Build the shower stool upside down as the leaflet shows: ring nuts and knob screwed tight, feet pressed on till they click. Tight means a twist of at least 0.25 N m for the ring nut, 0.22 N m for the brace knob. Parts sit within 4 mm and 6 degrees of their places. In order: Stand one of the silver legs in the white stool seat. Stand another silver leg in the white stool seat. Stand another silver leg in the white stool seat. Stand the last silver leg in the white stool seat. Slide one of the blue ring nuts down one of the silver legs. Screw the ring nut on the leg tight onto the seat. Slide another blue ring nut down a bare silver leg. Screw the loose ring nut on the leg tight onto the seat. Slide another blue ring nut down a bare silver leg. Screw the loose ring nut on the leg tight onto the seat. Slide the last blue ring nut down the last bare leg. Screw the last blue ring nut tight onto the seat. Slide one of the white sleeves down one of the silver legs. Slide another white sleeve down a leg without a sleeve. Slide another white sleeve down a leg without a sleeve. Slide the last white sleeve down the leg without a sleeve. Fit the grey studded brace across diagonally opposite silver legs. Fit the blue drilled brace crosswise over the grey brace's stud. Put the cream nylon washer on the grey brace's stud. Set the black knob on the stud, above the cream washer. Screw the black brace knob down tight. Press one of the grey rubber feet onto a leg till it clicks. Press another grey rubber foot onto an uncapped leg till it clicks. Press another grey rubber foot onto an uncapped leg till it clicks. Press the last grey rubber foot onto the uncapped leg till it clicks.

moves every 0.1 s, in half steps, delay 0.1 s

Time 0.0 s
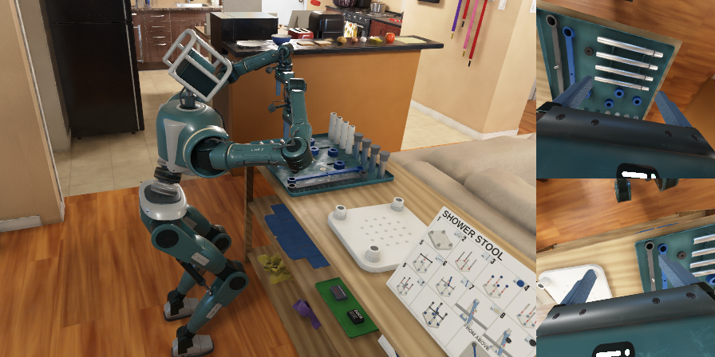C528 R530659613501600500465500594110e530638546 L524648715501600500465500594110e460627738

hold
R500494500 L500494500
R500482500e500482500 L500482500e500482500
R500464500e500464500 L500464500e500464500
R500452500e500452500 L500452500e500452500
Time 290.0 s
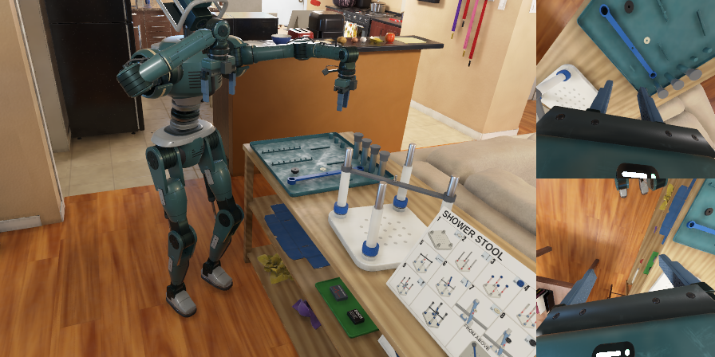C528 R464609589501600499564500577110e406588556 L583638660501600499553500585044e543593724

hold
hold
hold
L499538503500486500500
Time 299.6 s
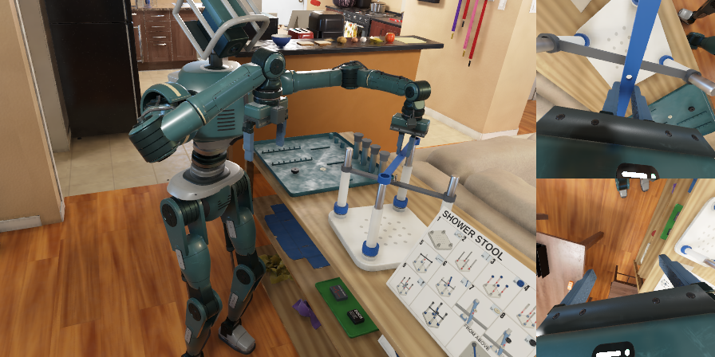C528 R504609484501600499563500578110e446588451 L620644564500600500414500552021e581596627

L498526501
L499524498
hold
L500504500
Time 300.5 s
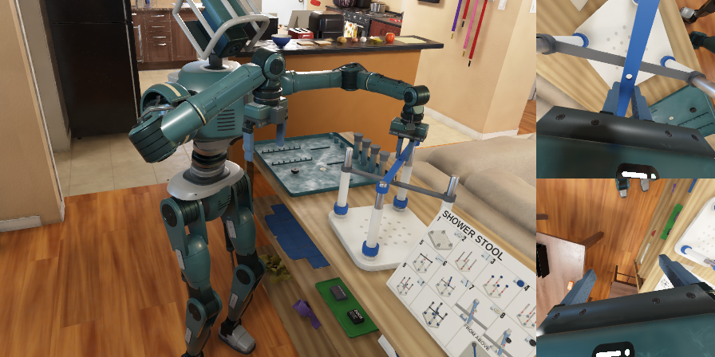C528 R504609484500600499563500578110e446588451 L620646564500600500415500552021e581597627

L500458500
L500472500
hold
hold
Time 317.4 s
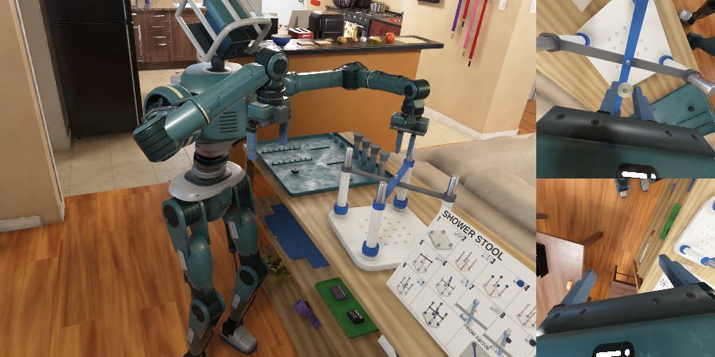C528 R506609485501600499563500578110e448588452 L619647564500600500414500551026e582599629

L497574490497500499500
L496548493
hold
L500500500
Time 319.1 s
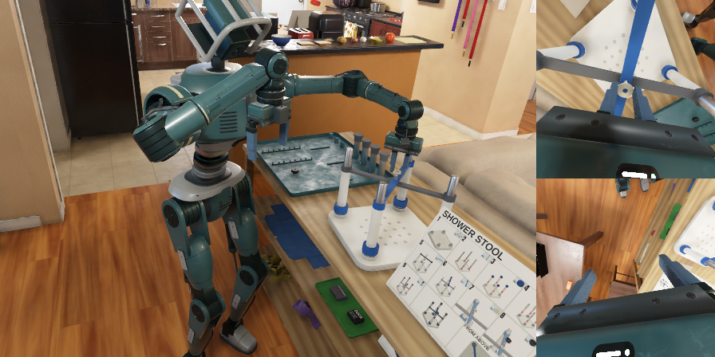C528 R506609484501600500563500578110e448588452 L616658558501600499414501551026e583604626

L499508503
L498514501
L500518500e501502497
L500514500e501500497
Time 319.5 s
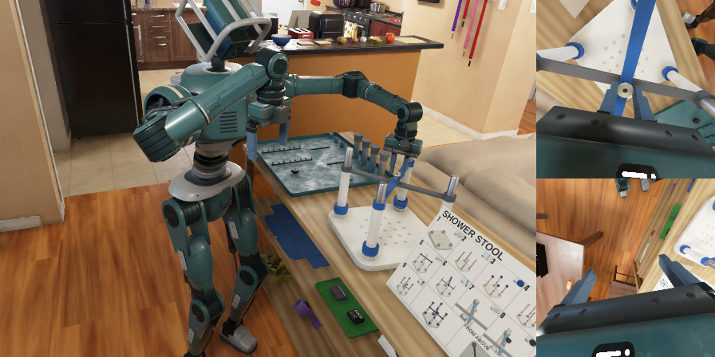C528 R506609485501600499563500578110e448588452 L616660558501600499414501551026e583604626

Le501496497
hold
hold
L500508500
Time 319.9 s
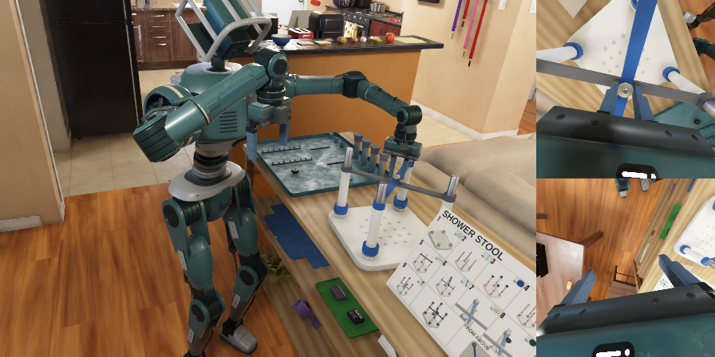C528 R506609485501600500563500578110e448588452 L616661558501600499414501551026e583604626

L500516500500500500516
L500514500
hold
hold
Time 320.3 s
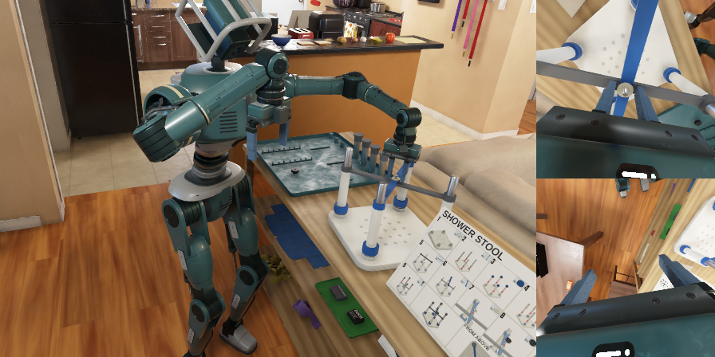C528 R506609485501600500563500578110e448588452 L616664558501600499414501551039e583605626

hold
hold
L500470500
L500440500
L500424500
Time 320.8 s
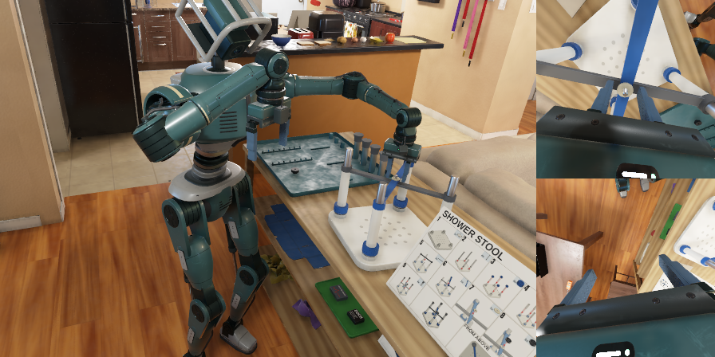C528 R506609485500600499563500578110e448588452 L616660558501600499414501551042e583603626

L500430500
L500454500
hold
hold
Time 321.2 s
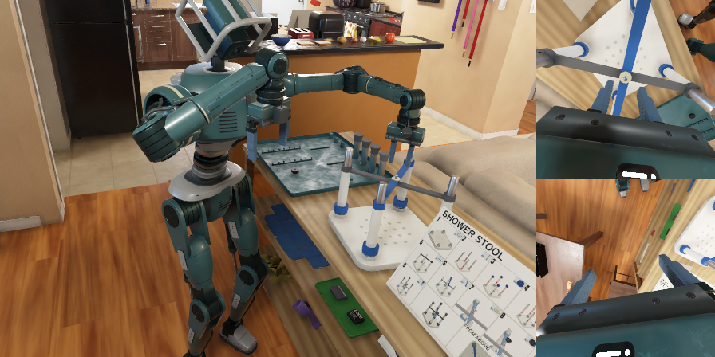C528 R506609485501600499563500578110e448588452 L616648558501600499414501551042e583600626

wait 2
B499500501
B496503509
B491508524
B484514541
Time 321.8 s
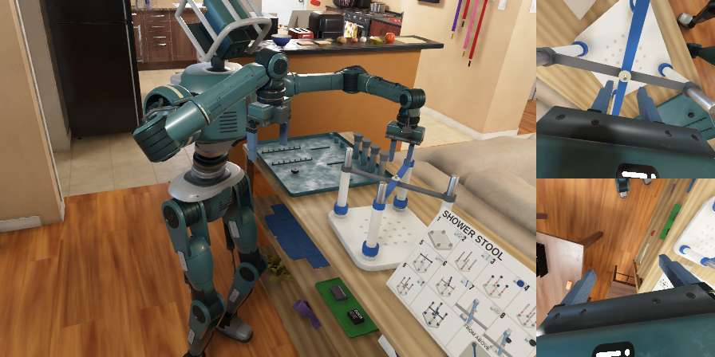C528 R506609485501600500562500578110e448588452 L616648559501600499414501551042e582600628

L501500506500500500500 B478518556
B473521567
B471522572
B472522571
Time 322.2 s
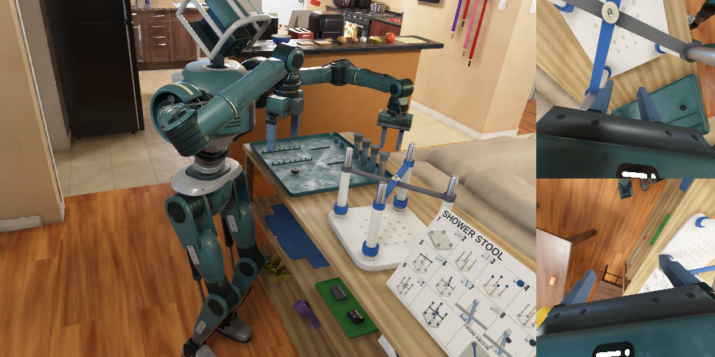C528 R517609504500600500550500587110e465588462 L615648593501600500407501538042e571600655

L500500500 B474521566
B478518556
B483513543
B490508526
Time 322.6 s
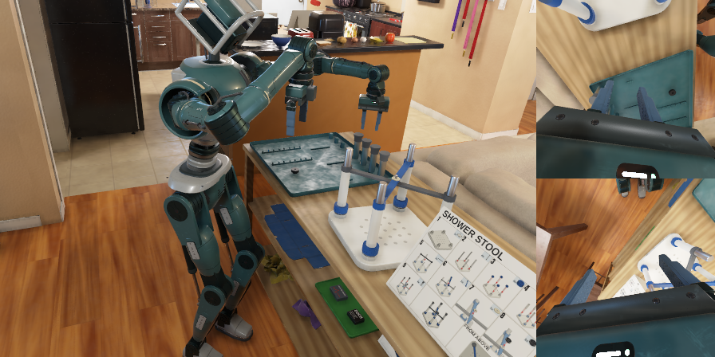C528 R527609529501600499533500594110e483588479 L606648636501600499402501519042e551600688

B496504512
L502500495 B497506513
B494512527
B490520545
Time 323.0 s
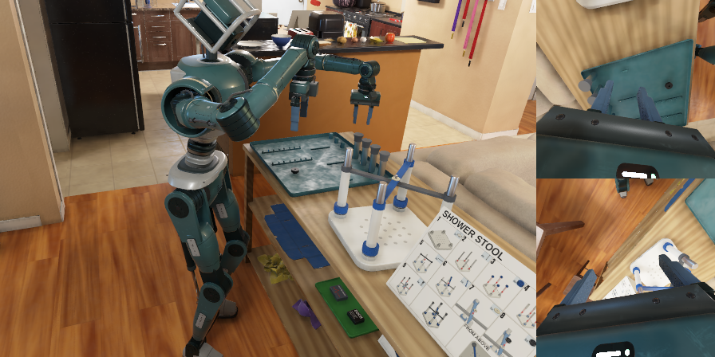C528 R529609537501600500527500596110e488588484 L602648648501600500401501514042e544600697

B486526559
B483530568
B482531571
B482530569
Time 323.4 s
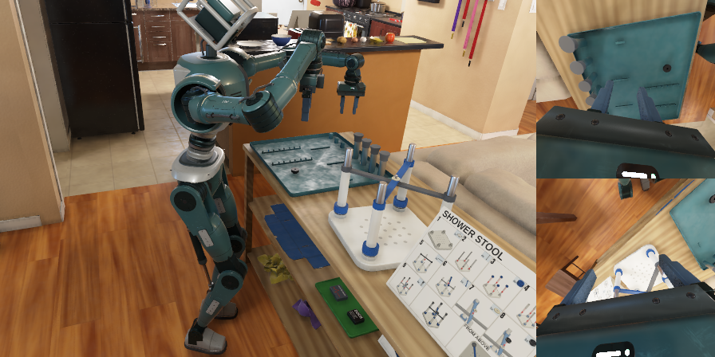C528 R536609561501600500512500599110e504588502 L591648682501600500400501498042e526600722

B484528564
B487523554
B491517539
B495509521
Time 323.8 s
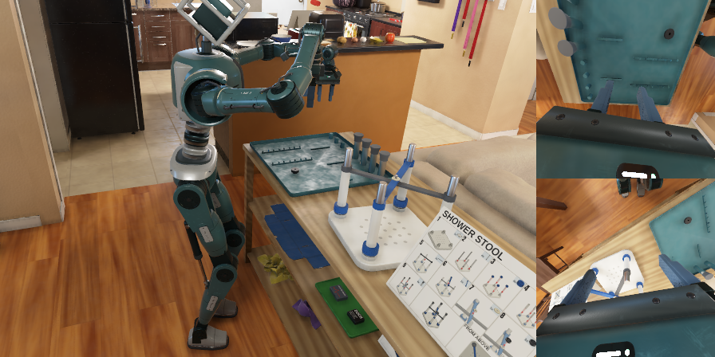C528 R539609591501600500494500600110e518588527 L570648720501600500402501480042e500600746

hold
hold
hold
hold
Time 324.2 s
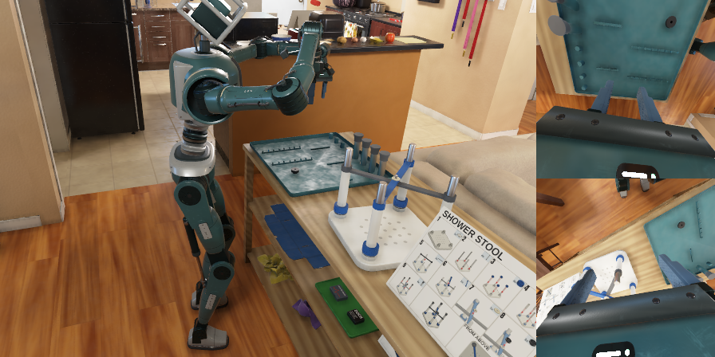C528 R539609596501600500490500600110e521588532 L566648726501600500403501476042e494600751

hold
hold
hold
L487536475500510500514
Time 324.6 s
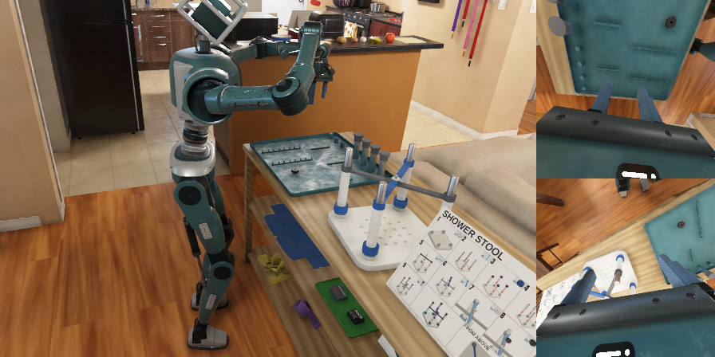C528 R539609596501600500490500600110e521588532 L566648726501600500403501476042e494600750

L475574452500522500500
L469594439500526500500
L471592439498526501500
L469590439498526501500
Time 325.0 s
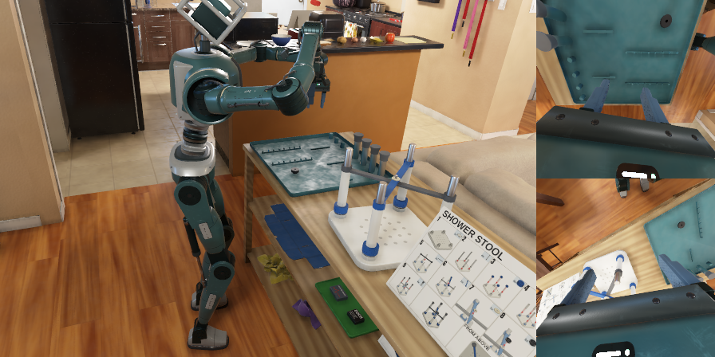C528 R539609596501600500490500600110e521588532 L562660718501600500401501488056e494604751

L469590439500526500500e512530489
L467590436500528500500e517528485
L469586435500526500500
L466584434498526501500
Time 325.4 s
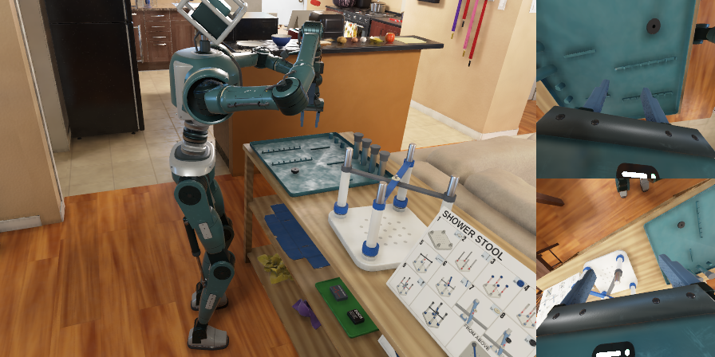C528 R539609596501600500490500600110e521588532 L555681703501600500400501510056e497613748

L465578432498526501500
L465576428500526500500
L464576424500526500500
L464576424500526500500e528538459
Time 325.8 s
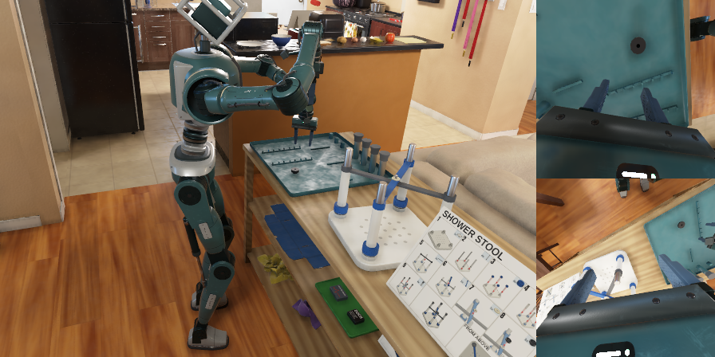C528 R539609596501600500490500600110e521588532 L548698689500600500404500528056e502621742

L464570431500524500500e525534460
L480542456499516498500
L492516484
hold
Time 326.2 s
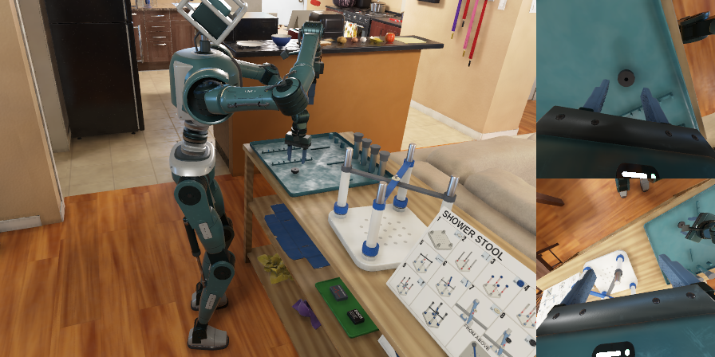C528 R539609596501600500490500600110e521588532 L542710677500600500409500541056e505626736

hold
L498538501499498503500
L496570502
L495568503
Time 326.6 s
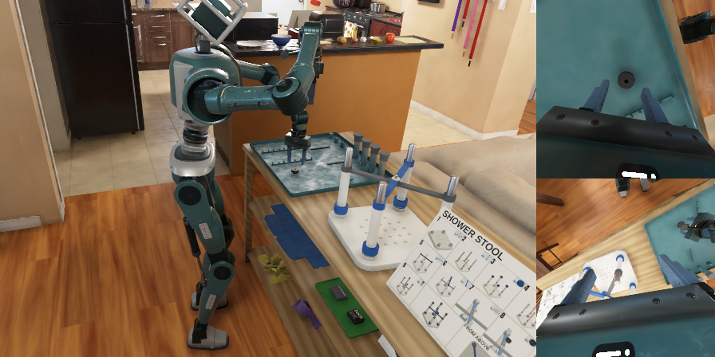C528 R539609596501600500490500600110e521588532 L542712677500600500409500541056e505628736

L500538500
L500518500
hold
hold
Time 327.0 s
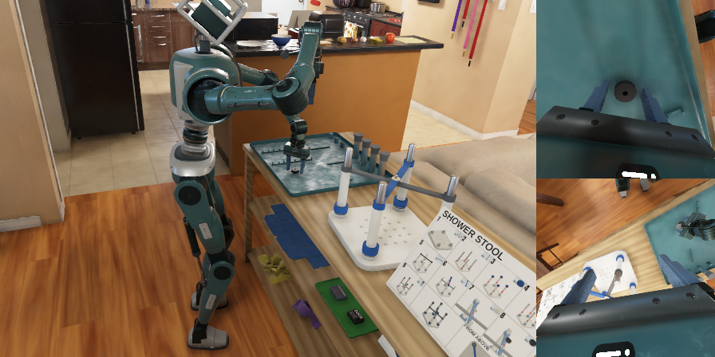C528 R539609596501600500490500600110e521588532 L542722677499600500409500541056e505633733

L501500502500500500460
L500500500500500500460
L500500500500500500460
L500500500500500500460
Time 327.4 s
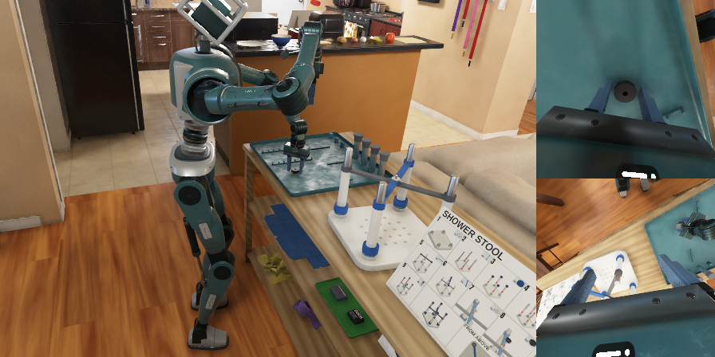C528 R539609596501600500490500600110e521588532 L542722677499600500409500541038e505633733

L500500500500500500462
hold
L500492500
L502456504500498500500e504472512
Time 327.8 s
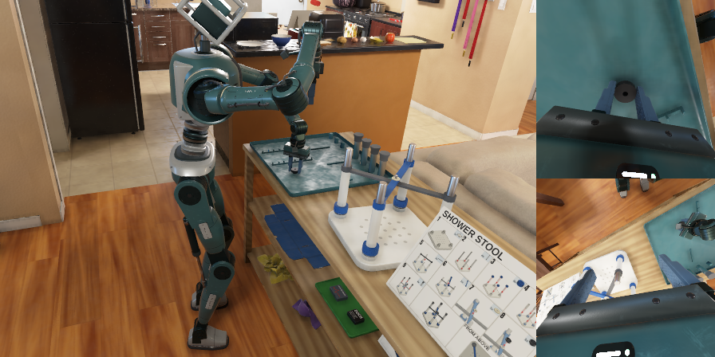C528 R539609596501600500490500600110e521588532 L542722677499600500409500541034e505633733

L505416511500494500500e500450527
L512398528500486500500
L517404545501476502500
L521410559501468502500
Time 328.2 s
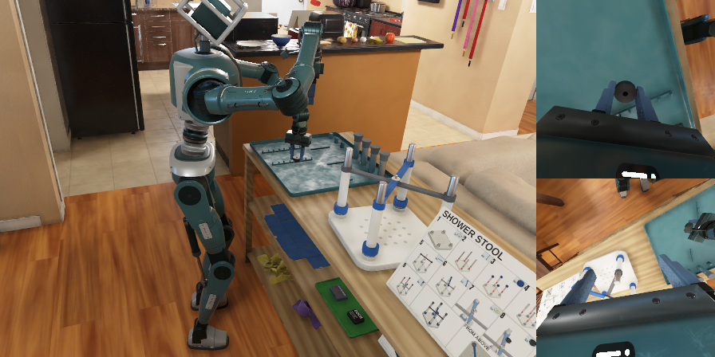C528 R539609596501600500490500600110e521588532 L543706681500600500406500534034e504625738

L525412566500464500500
L525416566500462500500
L525416566501464502500e476458528
L526414568503464501500e477456525
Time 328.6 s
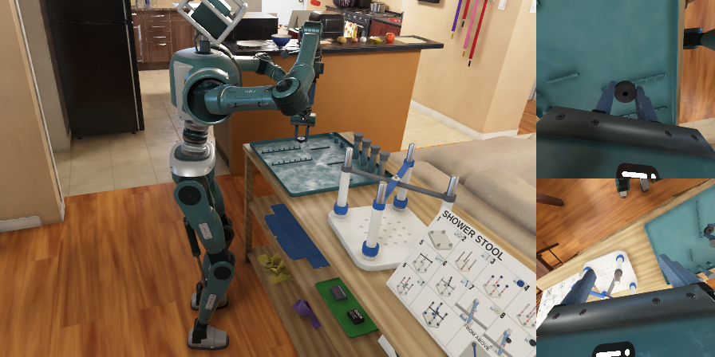C528 R539609596501600500490500600110e521588532 L549685696499600499400499506034e496614749

L525414566502464499500e476458523
L525414566500462500500
L526414568500462500500
L526416568503464501500
